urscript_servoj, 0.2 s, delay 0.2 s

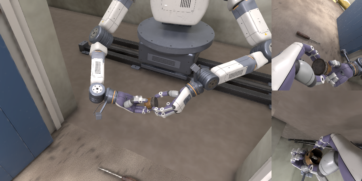R joints 42 24 -53 53 128 -77 92, 565 -42 168, 0 92 38, -29 37 -89, 42, tips 16 18 124, 24 74 125, 6 75 126, -10 43 56, -22 41 51. L joints 41 37 -67 96 -132 22 -87, 565 -3 185, -3 -93 -37, -96 -8 27, 47, tips 15 -14 124, 24 -76 125, 6 -77 125, -10 -41 60, -21 -40 54. Torso joints 21. Base. Camera 1116 51 746, -72 -19 -67, -26 97 1
servoj([0.7308, 0.4262, -0.9201, 0.9224, 2.2391, -1.3433, 1.6021]) # right
rq_move(142) # right
set_thumb([0.016, 0.018, 0.124]) # right
set_index([0.024, 0.074, 0.125]) # right
set_middle([0.006, 0.075, 0.126]) # right
set_ring([-0.010, 0.043, 0.056]) # right
set_little([-0.022, 0.041, 0.051]) # right
servoj([0.7189, 0.6539, -1.1646, 1.6828, -2.2960, 0.3858, -1.5139]) # left
rq_move(129) # left
set_thumb([0.015, -0.014, 0.124]) # left
set_index([0.024, -0.076, 0.125]) # left
set_middle([0.006, -0.077, 0.125]) # left
set_ring([-0.010, -0.041, 0.060]) # left
set_little([-0.021, -0.040, 0.054]) # left
set_torso([0.021])
set_base([0.000, 0.000, 0.0000])

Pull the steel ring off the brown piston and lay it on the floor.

rq_move(182) # right
set_thumb([0.017, 0.040, 0.119]) # right
set_index([0.022, 0.062, 0.123]) # right
set_middle([0.006, 0.065, 0.123]) # right
set_little([-0.021, 0.041, 0.051]) # right
servoj([0.7234, 0.6630, -1.1685, 1.6857, -2.2847, 0.3822, -1.5183]) # left
rq_move(169) # left
set_thumb([0.015, -0.019, 0.124]) # left
set_index([0.023, -0.074, 0.125]) # left
set_middle([0.006, -0.074, 0.125]) # left
set_ring([-0.011, -0.042, 0.059]) # left
set_base([0.000, 0.000, 0.0003])
